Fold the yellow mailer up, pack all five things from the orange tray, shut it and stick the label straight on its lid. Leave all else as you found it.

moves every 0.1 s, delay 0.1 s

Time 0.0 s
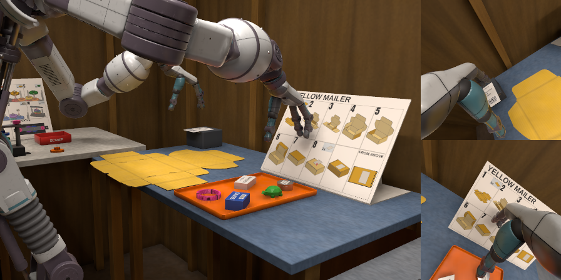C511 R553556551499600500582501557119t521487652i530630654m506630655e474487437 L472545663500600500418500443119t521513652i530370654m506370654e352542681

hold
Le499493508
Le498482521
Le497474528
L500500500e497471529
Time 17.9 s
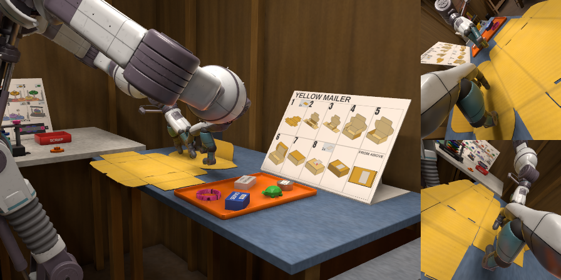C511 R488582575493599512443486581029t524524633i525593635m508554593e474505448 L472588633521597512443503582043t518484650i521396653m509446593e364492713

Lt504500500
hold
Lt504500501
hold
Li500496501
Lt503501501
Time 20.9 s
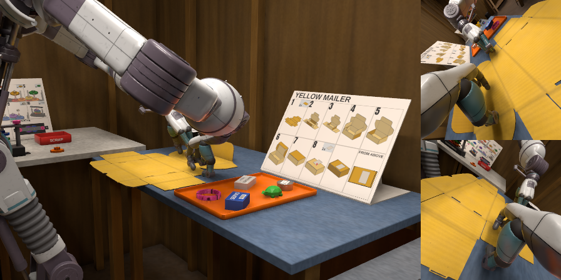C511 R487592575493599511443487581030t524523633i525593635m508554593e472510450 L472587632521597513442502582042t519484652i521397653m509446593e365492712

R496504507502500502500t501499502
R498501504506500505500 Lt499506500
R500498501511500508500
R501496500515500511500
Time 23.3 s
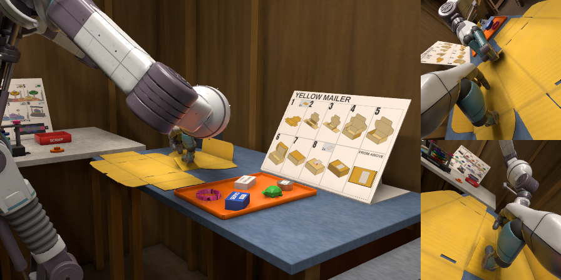C511 R468584601481594528446466577031t524522634i525593635m508554593e473520460 L472587632521597513442502582042t519484651i522397653m509446593e364492713

R499510504 L500485504
R501486501t500501499 L499466505t501504501i500499500
R499465499500501500500 L494454507t503499501i499504500
R501461499498508499500 L491453511i499505500e487469512
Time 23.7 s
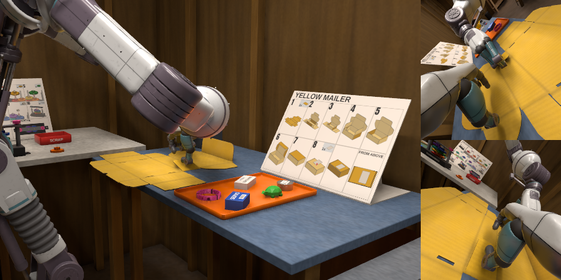C511 R468580602483595525446470578030t524523633i525593635m508554593e475518461 L471575635520597514442500581050t519490652i522392653m509446593e362485716

R502470499497514499500 L490461511t501498500e487472511
R503476499497517499500 L493478508
R504478499497516499500
R503486500498510499500
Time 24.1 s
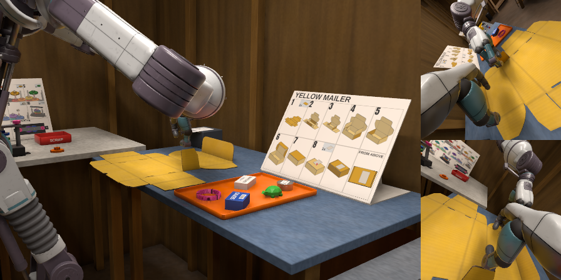C511 R470569602491597523464475590030t524523633i525593635m508554593e477510455 L468563639520597514442500581046t520488652i521396653m509446593e358477719

hold
hold
hold
hold
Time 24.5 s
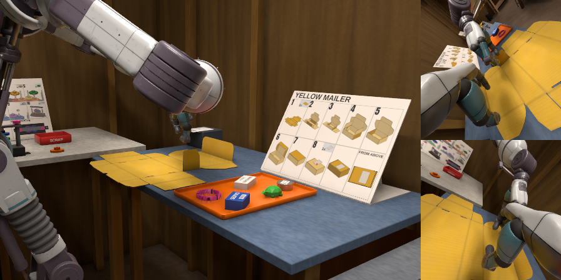C511 R470567602492597523467476591030t524523633i525593635m508554593e477510455 L469564638520597514442500581046t520488652i521396653m509446593e358477719

R500501499
hold
L500502500
hold
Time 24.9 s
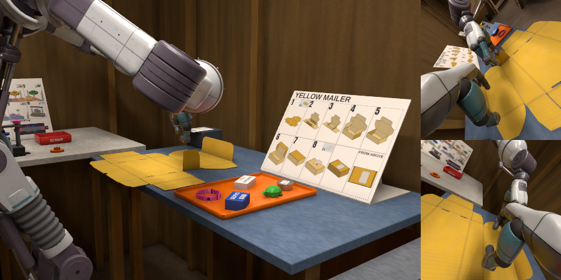C511 R470567601492597523467476591030t524523633i525593635m508554593e477510455 L469564638520597514442500581046t520488652i521396653m509446593e358477719

hold
hold
B497499500
B489497500
B477494500
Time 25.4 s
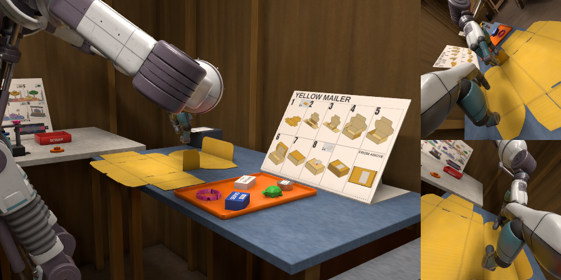C511 R470568601492597522467476591030t524523633i525593635m508554593e476510453 L468565638519597514442500581046t520488652i521396653m509446593e357478717

B465491500
B454488500
B446485499
B441484499
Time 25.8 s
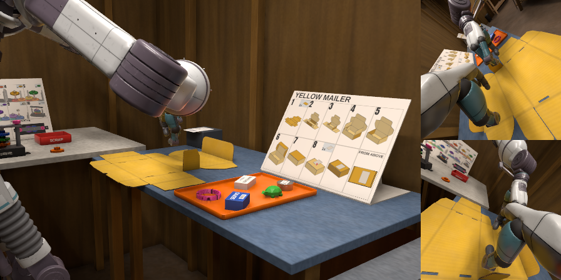C511 R457567586492597523467476591030t524523633i525593635m508554593e463510439 L455564623520597514442500582046t520488652i521396653m509446593e345478703

B438483500
B438483500
B440484500
B445485499
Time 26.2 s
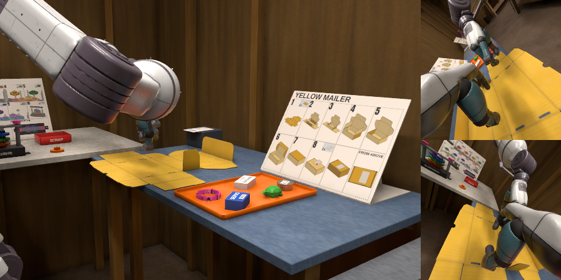C511 R439567564492597523467476591030t524523633i525593635m508554593e446510417 L437564601520597514442500582046t520488652i521396653m509446593e327478681

B452487500
B461489500
B472492500
B484496499
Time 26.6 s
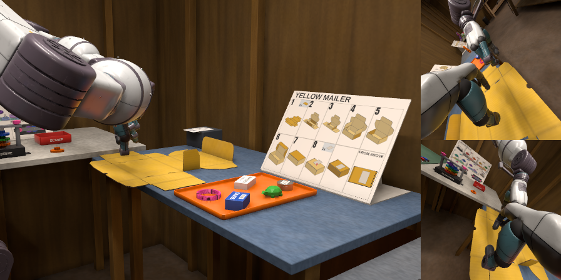C511 R428567550492597523467476591030t524523633i525593635m508554593e436510405 L426564587520597514442500582046t520488652i521396653m509446593e317478669

L502502502
hold
hold
hold
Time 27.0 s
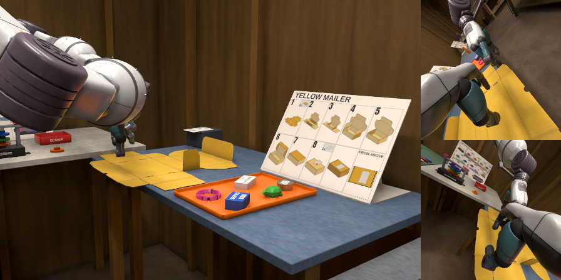C511 R427567549492597523467476591030t524523633i525593635m508554593e433510402 L425564586520597514442500582046t520488652i521396653m509446593e315478666

hold
hold
hold
hold
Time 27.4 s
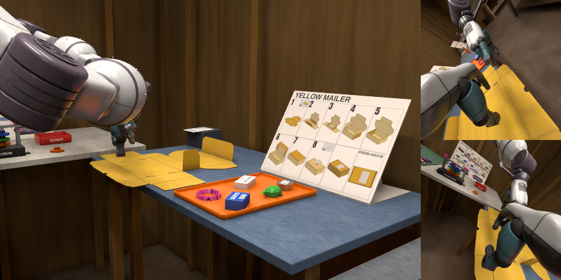C511 R427567549492597523467476591030t524523633i525593635m508554593e433510402 L425564585520597514442500582046t520488652i521396653m509446593e315478666

hold
hold
L512504517498500503500
R499500501500501500500 L524510534495500507500
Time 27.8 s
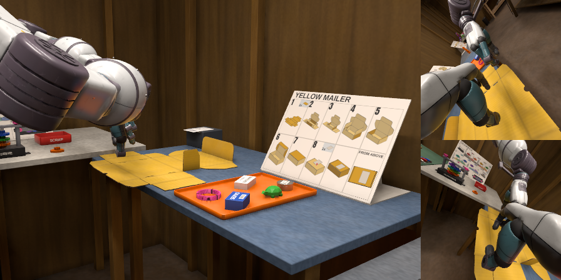C511 R427567549492597523467476591030t524523633i525593635m508554593e433510402 L427565588518597513442500582046t520488652i521396653m509446593e316477666

R495502510499508500500 L530512543494500509500
R490504520498515501500 L530513543494500509500
R486502524498518501500 L529513542494500508500
R486501523499519500500 L526516539494500507500
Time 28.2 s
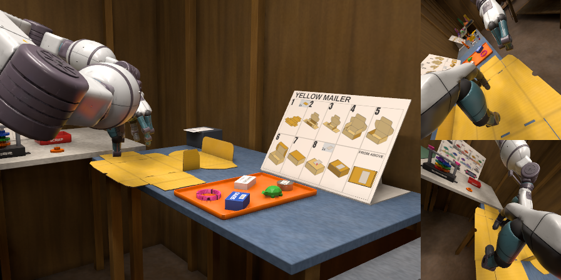C511 R423569555495598521484478596030t524523633i525593635m508554593e431516406 L439570606505600504443500582046t520488652i521396653m509446593e324480663

R485501523499520499500 L519527528496500505500e520519488
R486501523499520499500 L511538516499500503500e517520488
R487502523499519500500 L505535507e510517491
R487502522499519500500 L501524502
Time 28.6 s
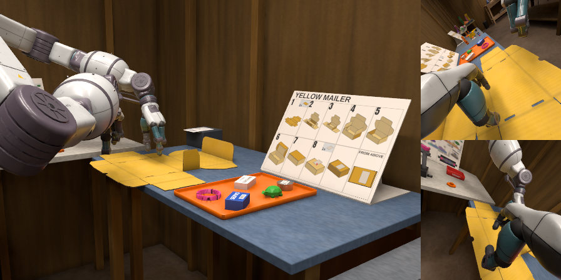C511 R418570565500598520512481597030t524523633i525593635m508554593e421534415 L445584614500600499443500582046t520488652i521396653m509446593e330489658

R487501522498520499500 L500514500
R485501521498520499500 L499512500
R485501521498520499500 L500509501
R486503521498520499500 L499511501t500499500
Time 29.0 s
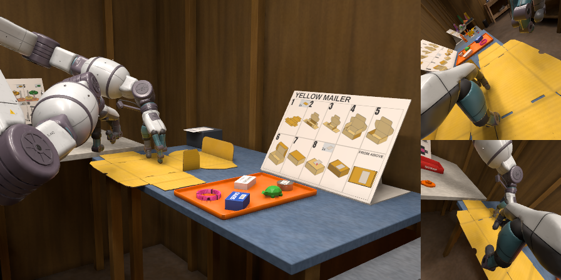C511 R413570572504598517536483592030t524523633i525593635m508554593e410547426 L445587614500600500443500582046t520488652i521396653m509446593e331491657

R487504522498520499500 L499512501
R488504522498519500500
R489510519498516500500 Lt499498500
R492516514498513499500
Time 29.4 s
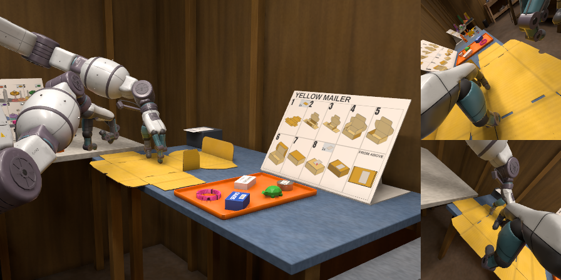C511 R406573582508599512562486577030t524523633i525593635m508554593e391563446 L445587614500600500443500582047t520488652i522397653m509446593e331491657

R497523508498508499500 Li500501500
R500525503e492502498 Lt498498500
R501516501 Lt498497500
R502505501
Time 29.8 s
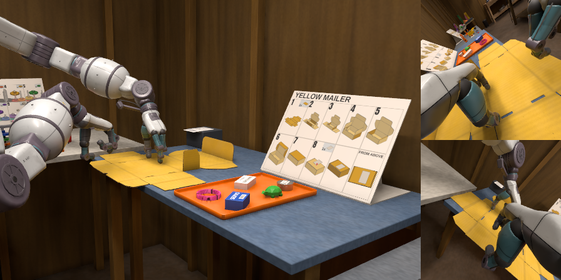C511 R405582583509599510568487573030t524523633i525593635m508554593e386565448 L445587614500600500443500582047t520489652i522397653m509446593e331491657

hold
Lt497496499
hold
Lt497496500
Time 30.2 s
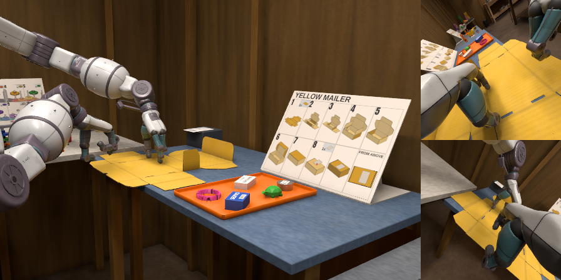C511 R405582583509599510567486573030t524523633i525593635m508554593e385565448 L445587614500600500443501582047t520488651i521396653m509446593e331491657

R502500502
R503499502
Lt497496500
Lt497495500
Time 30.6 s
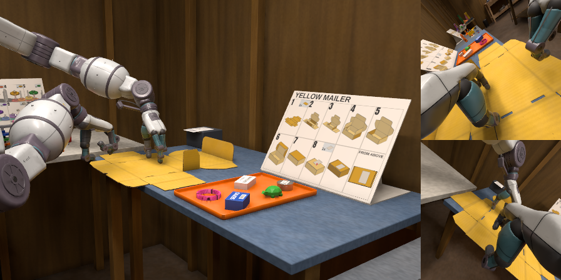C511 R405581583509599510567486573030t524523633i525593635m508554593e386565448 L445587614500600500442500582046t520488652i521396653m509446593e331491657

Li499502500
Lt498494500
R500508503503500497500 Li500502501
R498522505509501492500 Lt498493500
R497530504513501488500 Li500503501
R498530501514500487500
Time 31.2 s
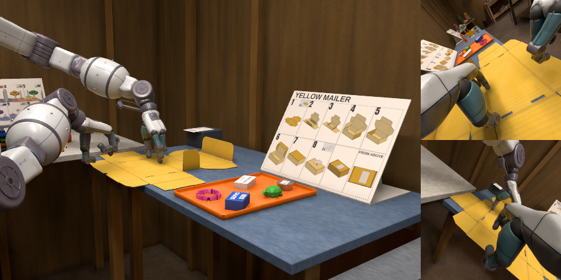C511 R405587585517597518567476570030t524523633i525593635m508554593e379566442 L445587614500600500443501582046t520488652i521396653m509446593e331491657

R503521501514500487500e479500474 Lt499493500
R509510505514500487500e483500483 Lt499493500
R511496508512499489500e488500491
R508485506509499492500e494500495 Lt499493500
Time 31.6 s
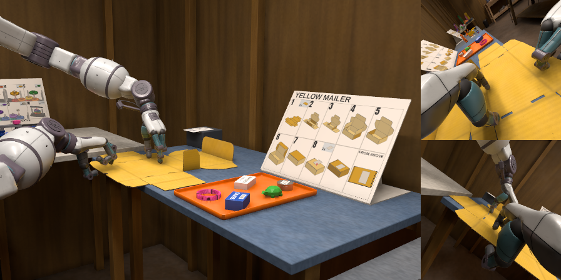C511 R407593586533588534561453564030t524523633i525593635m508554593e373566435 L445587614501600500443501582045t519487652i521397653m509446593e331491657

R508477505507500494500t500501500e499500498 Lt499493500
R508475505506500495500e501500500 Li500503500
R512475507e506500505 Lt499492500
R516478509e514499510
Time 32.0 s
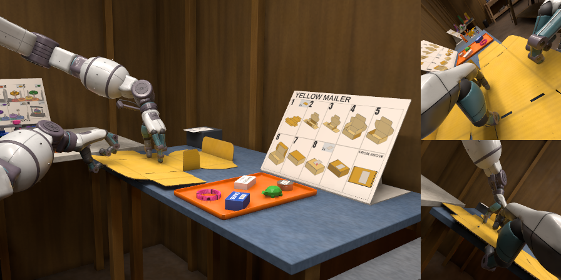C511 R411582589542579544554439558030t524523634i525593635m508554593e373566435 L445587614501600500443501582045t519487652i521397653m509446593e331491657

R525481506499500501500e524496508
R536485497498500502500e532491500
R544490490496500504500t499502499e540487494 Li501503500
R548495488494500506500e546483494
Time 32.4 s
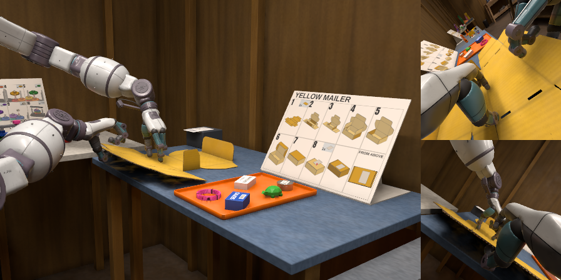C511 R420575590541580543555440558031t525523634i525593635m508554593e381564436 L445586614501600500443501582044t518486652i521396653m509446593e331491657

R548501488492500508500 Li501503500
R548507489491500508500t498502499
R545513490491500508500 Lt502504501i502507501
R542519493491500508500t497502499 Lt503507500i503510501
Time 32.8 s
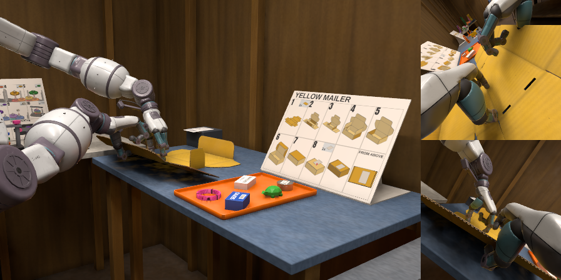C511 R439575583532588534561453564030t527523634i525593635m508554593e401555433 L447586615504600498441504580040t518479652i520391652m509446593e330492657

R533507493493500506500t496503498 Lt503507500i503511501
R519480491t495504498e526483495 Li503512501
R508468492497496503500t493501505i498504506e528480491 Lt501502500i503513501
R503478495495490505500t495496512i497507511e533475491 Li503513502
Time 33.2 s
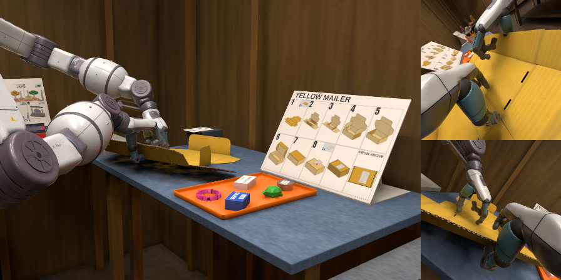C511 R448576579526592528564462567031t525522634i525593635m508554593e409550432 L447586615505600497440505580047t521486652i520392652m509446593e329492658

R501490497494486506500t493493516i497509516e536471492 Lt500501500i504514502
R502492498493485506500t494498512i498510513 Lt499501500i504516501
R501492498493485506500t494502506i500506507
R500492498493484506500t497501503i501509503 Lt499500500i505517500
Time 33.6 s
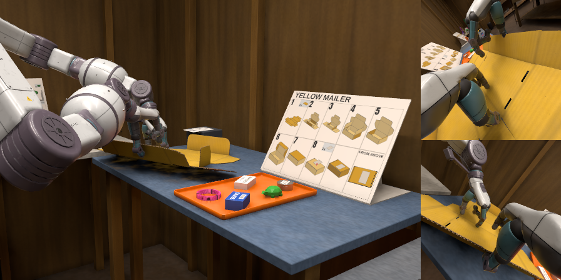C511 R447570577516596524553471580050t518509650i521604652m508554593e422540428 L447586615505600496441506580048t521487652i520392653m509446593e329493658

R498492498494484505500t496500501i501511501 Lt501500500i505518500
R498492497495484504500t503495500i500510500 Lt501500500i505518500
R497493496495484503500t504495499 Li505517500
R497492495496484503500t505496500 Lt502500500i505516500
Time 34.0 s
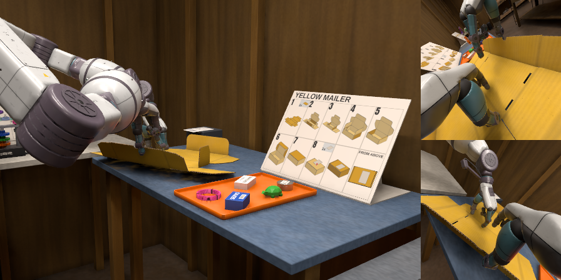C511 R445566575506598518532481593063t518503653i522617655m508554593e435526426 L446587614504600497441505581046t521487652i521397653m509446593e329492657

R496493494497484502500t503498500 Lt502501500i503509500
R494495492498485502500t502496500 Lt501503500i499496500
R493494491500485501500 Li499493500
R491494489501484501500t500498500 Lt501503500i498490500
